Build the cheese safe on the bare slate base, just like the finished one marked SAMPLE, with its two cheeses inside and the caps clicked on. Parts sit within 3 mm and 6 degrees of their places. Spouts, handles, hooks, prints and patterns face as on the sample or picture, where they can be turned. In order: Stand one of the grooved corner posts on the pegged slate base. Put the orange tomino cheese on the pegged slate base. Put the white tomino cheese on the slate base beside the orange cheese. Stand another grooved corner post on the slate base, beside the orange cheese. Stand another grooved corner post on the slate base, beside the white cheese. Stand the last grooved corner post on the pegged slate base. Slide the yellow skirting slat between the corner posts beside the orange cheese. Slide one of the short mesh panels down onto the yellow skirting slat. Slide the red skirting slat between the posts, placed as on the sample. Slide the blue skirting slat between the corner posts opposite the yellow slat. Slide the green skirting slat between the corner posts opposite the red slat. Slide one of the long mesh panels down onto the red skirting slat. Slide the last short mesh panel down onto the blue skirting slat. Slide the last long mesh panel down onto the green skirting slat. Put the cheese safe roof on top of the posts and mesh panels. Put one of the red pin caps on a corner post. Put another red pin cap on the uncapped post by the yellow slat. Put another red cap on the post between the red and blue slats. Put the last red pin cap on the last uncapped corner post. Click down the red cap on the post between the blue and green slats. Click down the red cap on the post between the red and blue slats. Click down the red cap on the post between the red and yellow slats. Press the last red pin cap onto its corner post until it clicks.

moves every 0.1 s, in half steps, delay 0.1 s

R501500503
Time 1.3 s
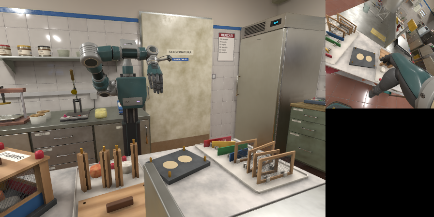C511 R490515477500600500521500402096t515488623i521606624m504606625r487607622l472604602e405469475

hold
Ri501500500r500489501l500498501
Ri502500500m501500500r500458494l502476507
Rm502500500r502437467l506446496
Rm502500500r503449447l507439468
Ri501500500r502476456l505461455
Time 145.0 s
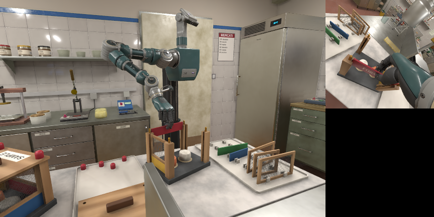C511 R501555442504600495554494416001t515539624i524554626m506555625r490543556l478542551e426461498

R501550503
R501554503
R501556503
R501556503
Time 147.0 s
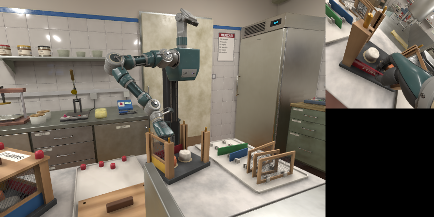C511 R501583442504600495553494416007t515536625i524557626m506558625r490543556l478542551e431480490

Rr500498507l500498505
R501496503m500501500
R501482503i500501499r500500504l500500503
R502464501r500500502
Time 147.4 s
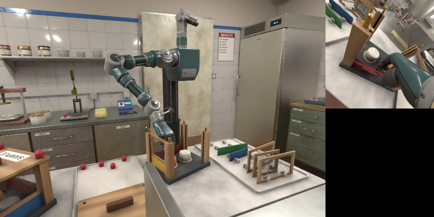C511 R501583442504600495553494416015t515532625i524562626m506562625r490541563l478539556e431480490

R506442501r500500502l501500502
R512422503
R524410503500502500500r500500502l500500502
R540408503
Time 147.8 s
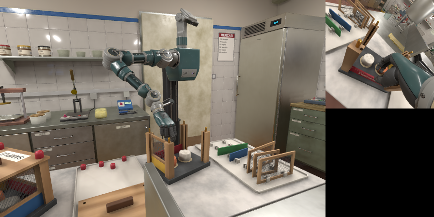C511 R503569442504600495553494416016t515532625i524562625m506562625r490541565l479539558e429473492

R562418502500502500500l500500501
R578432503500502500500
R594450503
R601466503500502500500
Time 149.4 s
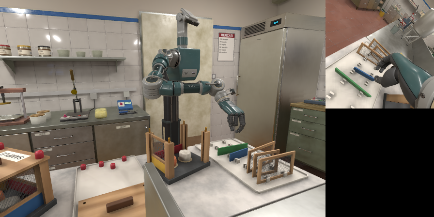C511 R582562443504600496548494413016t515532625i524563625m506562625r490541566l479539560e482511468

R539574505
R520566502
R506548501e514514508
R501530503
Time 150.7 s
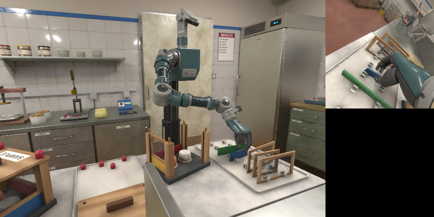C511 R590583443503600495547494412016t515532625i524563625m506562625r490541566l479539560e494521473

R499514502
hold
hold
hold
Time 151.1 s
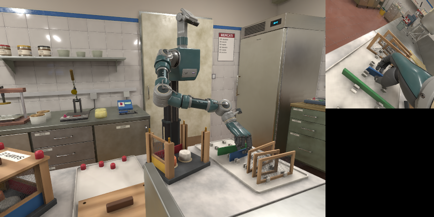C511 R590586443504600495547494412016t515532625i524563625m506562625r490541566l479539560e495522474

Rt500506499i500496500m500495500
hold
Rt500505500i500496500m500495500
Rt500503500i500496500m500495500
Rt500503500i500496500m500495500
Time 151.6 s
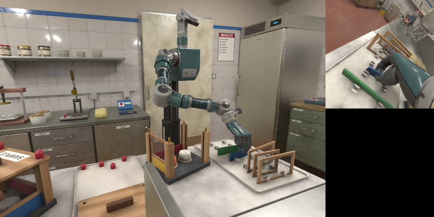C511 R590586443504600495547494412006t515537624i524558625m506557625r490541566l479539560e495522474

Rt500501500i500496500m500499500
Rt500499500i500496500
Rt500501499i500498500m500498499
Rt501507498i499499499m500496498r500500499
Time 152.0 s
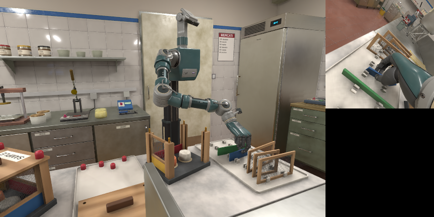C511 R590586443504600495547494412004t515536625i524555626m506556626r490541566l479539560e495522474

Rt501512496i499497498m500494497r500500497l501500498
Rt502515495i498495498m499493497
Rr500500497l501500497
R501492503t501512496r500500497l501500497
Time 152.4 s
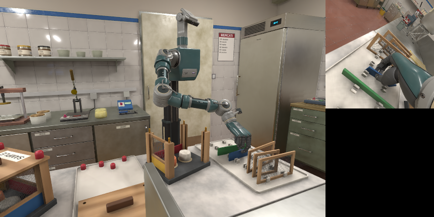C511 R590586443504600495547494412001t515539624i524555625m506554625r490541564l479539558e495522474

R501478503
R501464503r500500497l500500498
R501454503r500500497l500500498
R501456503
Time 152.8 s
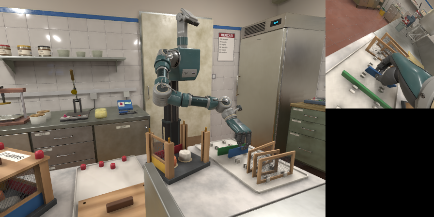C511 R590581443504600495547494412001t515538624i523555625m506554625r490541560l479539555e494521473

R501466503r500501497l500501498e498484487
R501480503
R501492503
Rr499501499l500501499
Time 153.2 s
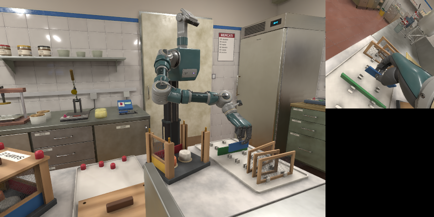C511 R590575443504600495547494412001t515538624i523555625m506554625r491541557l479540552e493518471

hold
hold
R501482503500498500500t500512496r500501499l500501499
R501462503500496500500
R499446502500488500500
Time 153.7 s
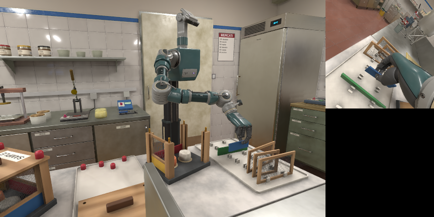C511 R590575443504600495547494412001t515538624i523555625m506554625r490542557l478541552e493518471

R495440504502478501500
R492436502503468502500
R492438502505464503500e471450478
R490438501505464503500
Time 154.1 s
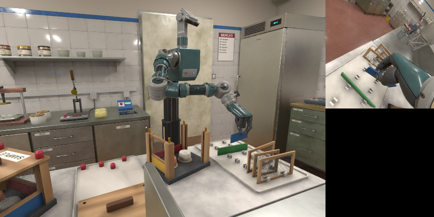C511 R589561443504600497560495420001t514538624i523555625m506554625r490543556l478542551e488511467

R486440503503464502500
R481442505503462502500
R478442505502462504500
R474444505502464504500
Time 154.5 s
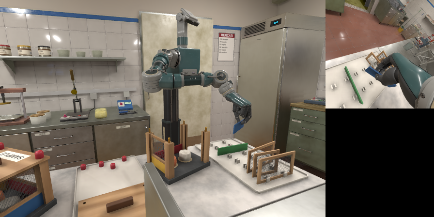C511 R586549443502600500580499440001t514538624i523555625m506554625r490543556l478542551e482501464

R469450505502464504500
R462454505502462504500
R456458506502462504500
R451466508502462504500
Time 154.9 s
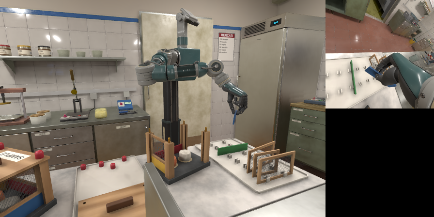C511 R579538444499600502593502464001t514538624i523555625m506554625r490543556l478542551e475493463

R448474508502462504500
R445480509501464505500
R444486508501464505500
R443492510501462505500
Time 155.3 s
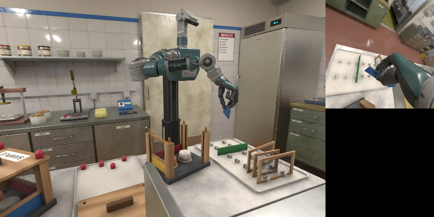C511 R567532445495600502600505491001t514538624i523555625m506554625r490543556l478542551e466489464

R441496509501462505500
R441498509500462504500
R441500509500462504500
R441502509500464504500
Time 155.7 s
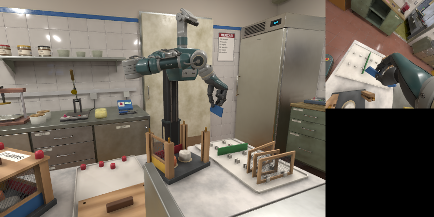C511 R554531446492600500598508519001t514538624i523555625m506554625r490543556l478542551e459487467

R443502510499464506500
R443506510499462506500
R443512510500464504500
R444520508500468504500
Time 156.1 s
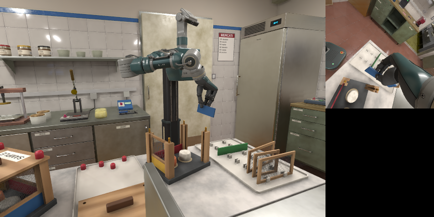C511 R542532447489599496588511545001t514538624i523555625m506554625r490543556l478542551e454485470

R448528508498472503500e478492513
R464540509499482502500e485496510
R482548506499492502500
R493542503
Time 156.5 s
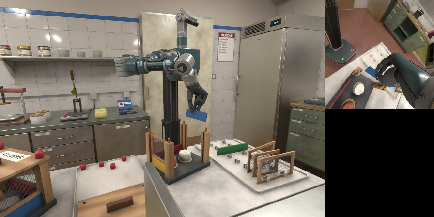C511 R531538448488599493577513562001t514538624i523555625m506554625r490543556l478542551e449484473

R498530503
R500514504t499511496
hold
hold
